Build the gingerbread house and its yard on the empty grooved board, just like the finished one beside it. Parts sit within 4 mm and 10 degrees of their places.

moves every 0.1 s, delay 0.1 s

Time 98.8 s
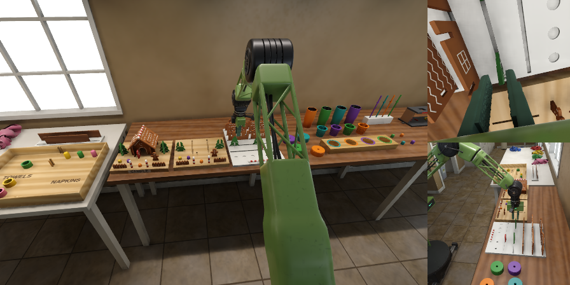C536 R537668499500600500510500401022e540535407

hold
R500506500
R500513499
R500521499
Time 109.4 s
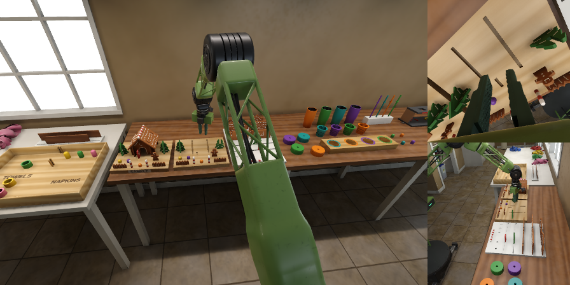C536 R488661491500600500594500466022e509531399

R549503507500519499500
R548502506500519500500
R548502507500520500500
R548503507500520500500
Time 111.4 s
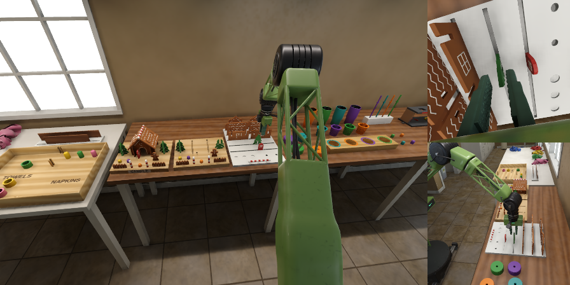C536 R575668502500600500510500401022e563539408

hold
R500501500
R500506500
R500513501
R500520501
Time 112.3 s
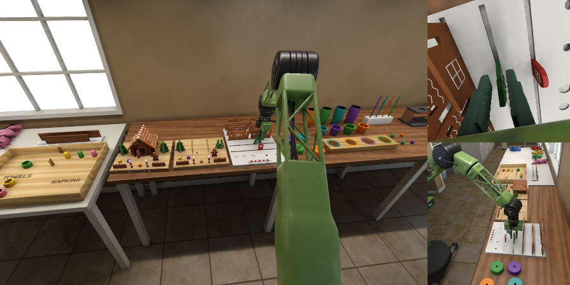C536 R575679502500600500510500401022e563545412

R500512500
R500506500
hold
hold
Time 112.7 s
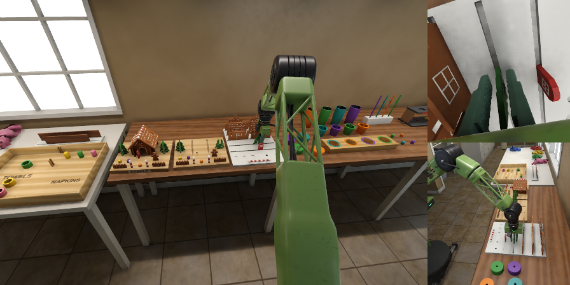C536 R575685502500600500510500401022e563548414

R500499500500500500478
hold
hold
hold
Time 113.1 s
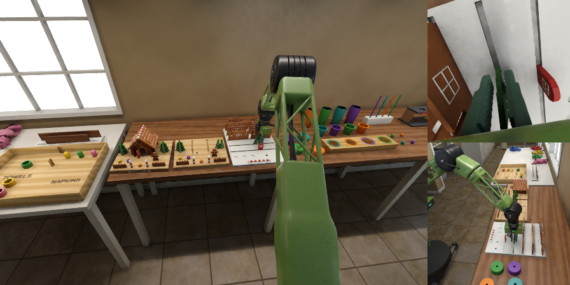C536 R575685502500600500510500401013e563548413

hold
hold
hold
hold
R500493500
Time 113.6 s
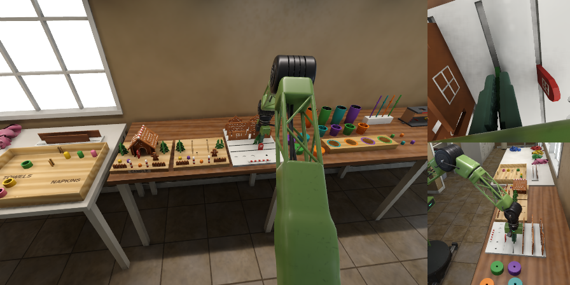C536 R575685502500600500510500401006e563548413

R498485499
R491481498500495500500
R483483497499490500500
R476486496499486500500
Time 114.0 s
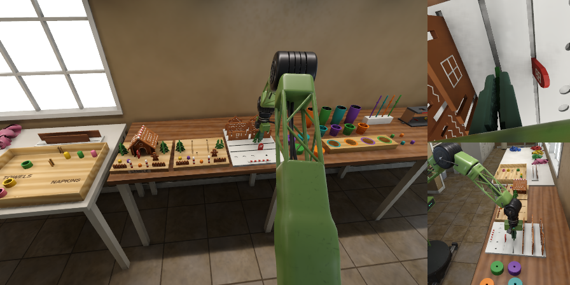C536 R573678502500600500515500401006e562545412

R473487496500483500500
R473487495500481500500
R473489495500481500500
R473490496500481500500
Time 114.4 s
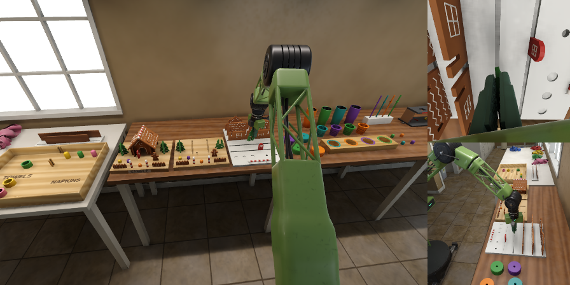C536 R561673500500600500540500408006e555540409

R474490496500481500500
R474490496500481500500
R475490495500481501500
R475491496499481501500
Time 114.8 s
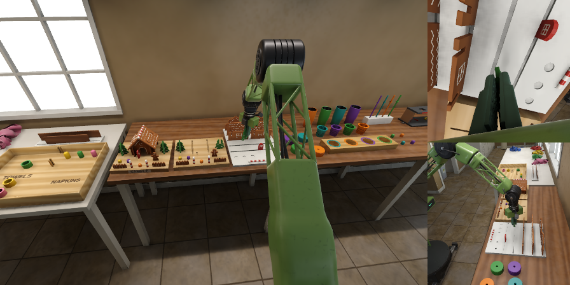C536 R550669498500600500564500423006e548535407

R476491496499481500500
R476491496500481500500
R475491496500481500500
R475491496500481500500
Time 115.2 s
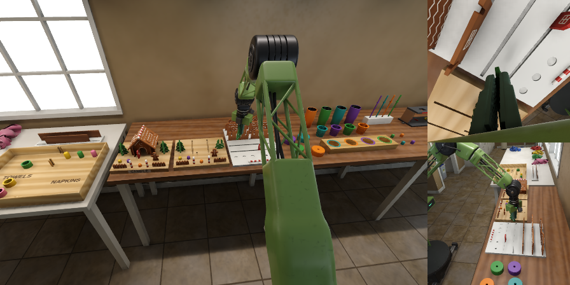C536 R539664497500600500584500445006e542532405

R475492496500481500500
R474491495500481500500
R474492495500481500500
R473492495500481500500
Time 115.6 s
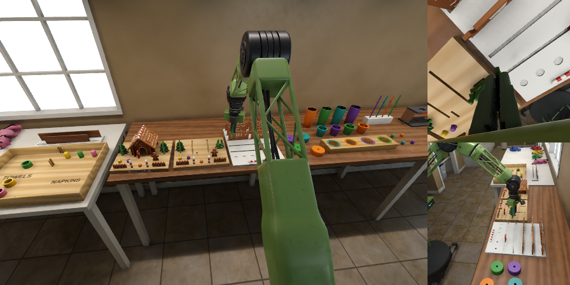C536 R528661495500600500596500471006e535530402

R472492495500481500500
R472494496500483501500
R474497496500485501500
R478500496500487500500
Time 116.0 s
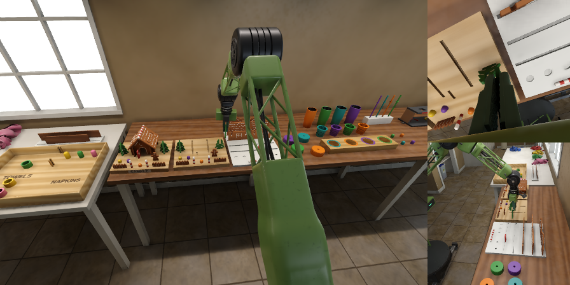C536 R516658493500600500600500498006e528527400

R481503497500490500500
R487507498500495500500
R494509499
R498506500
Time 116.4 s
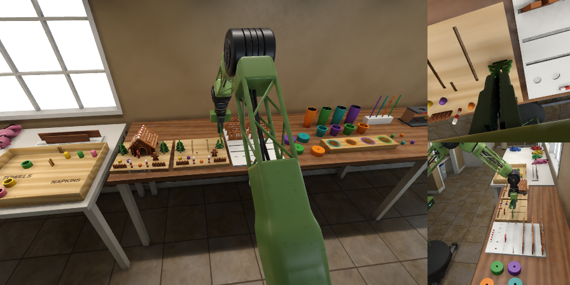C536 R509660492500600500600500510006e524528399

R500502500
hold
hold
R500501500
R500503501
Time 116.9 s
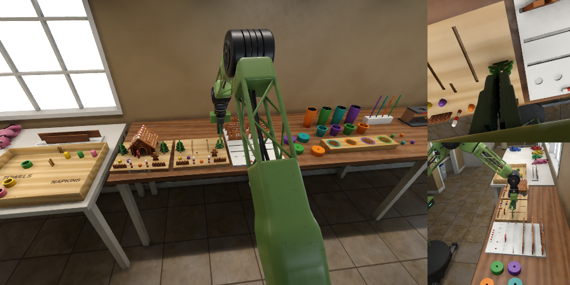C536 R509661492500600500600500510006e523529400

R500511501
R500519500
R500521500
R500519500
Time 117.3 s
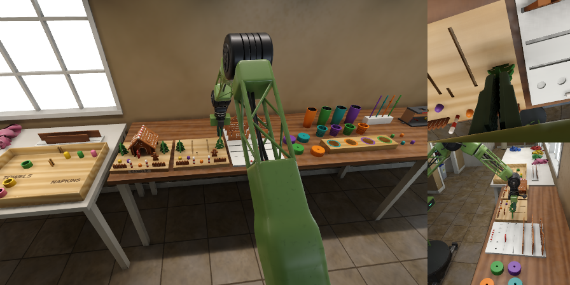C536 R509667492500600500600500509006e523531402

R500516500
R500511500
R500504499
R500501500
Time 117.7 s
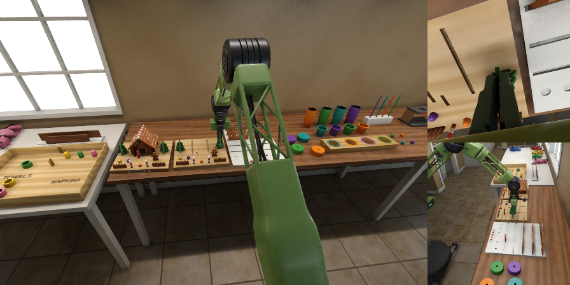C536 R509672492500600500600500509006e523535404

hold
hold
R500505500
R500511500
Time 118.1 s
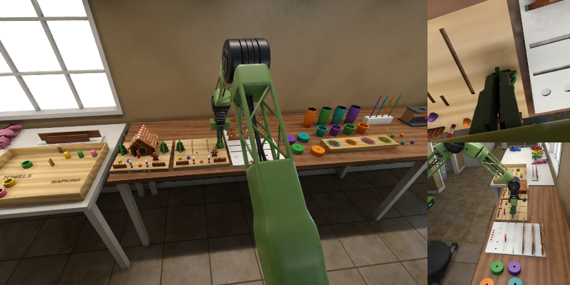C536 R509673492500600500600500509006e523535405

R500514500
R500512499
R500509500
R500507500
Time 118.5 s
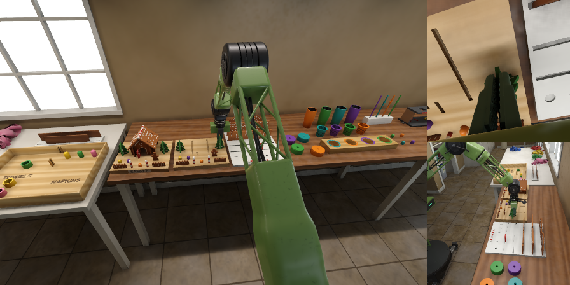C536 R509678492500600500600500509006e522537406

hold
hold
hold
R500500500500499500516
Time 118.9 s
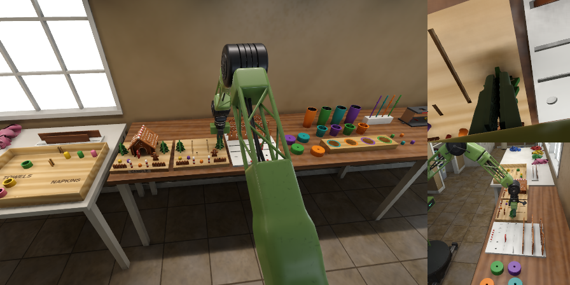C536 R509679492500600500600500509006e522538407

hold
R500500500500500500500
hold
hold
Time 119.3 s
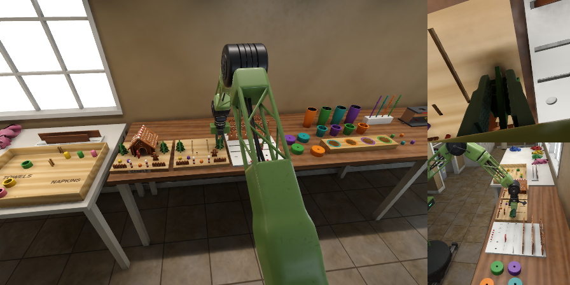C536 R509679492500600500599500510022e522538407

hold
R500492500
R500483500
R500472500
R501467500500501500500
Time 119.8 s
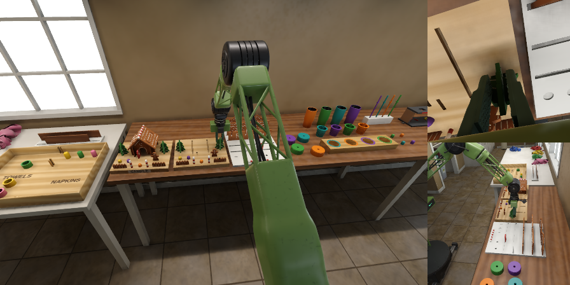C536 R509674492500600500599500510022e522536406

R508465500500504500500
R517469499500509500500
R525481498499514500500
R528492498499517500500
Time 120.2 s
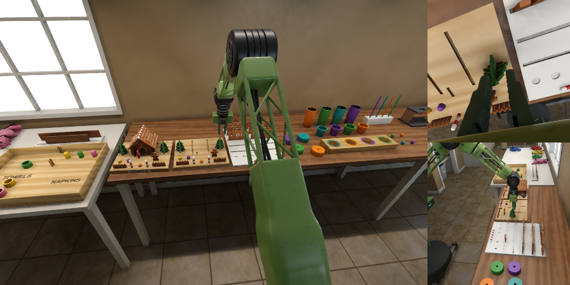C536 R514661492500600501600500501022e525528400

R528500498500519500500
R527502498500519500500
R526502498500519500500
R525504499500519500500
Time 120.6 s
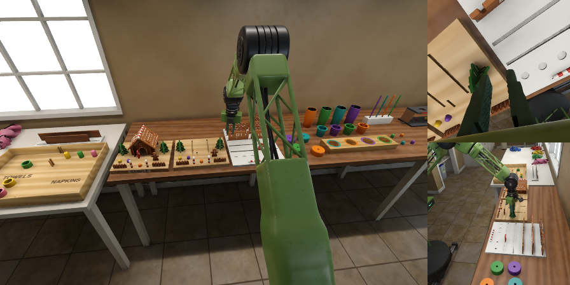C536 R526660491500600500596500473022e533526399

R525505498500519500500
R524505498500519500500
R524506498500519499500
R524506499500518499500
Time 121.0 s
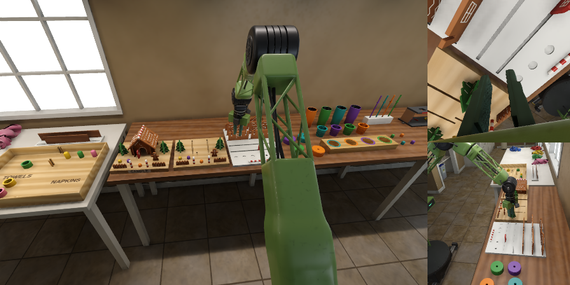C536 R537662490500600500584500446022e539526400

R523506499500518500500
R524506498500519500500
R524506498500519500500
R523506498500519500500
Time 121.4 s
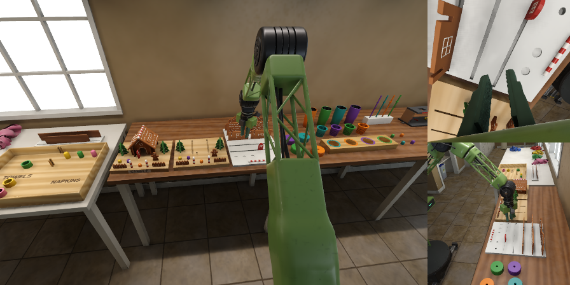C536 R547665489500600500566500425022e545527400

R524507498500519500500
R524507498500518500500
R525508499500518500500
R526507499500518500500
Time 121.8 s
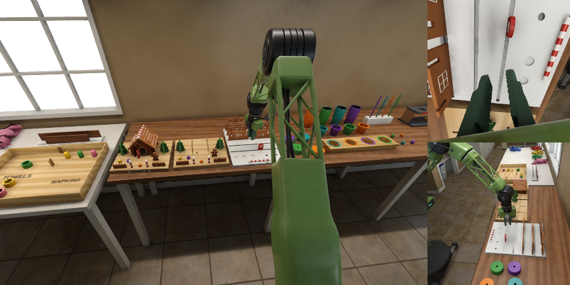C536 R557668488500600500543500410022e551528401

R524507498500517500500
R522507498500515500500
R519507499500513500500
R516507500500510499500
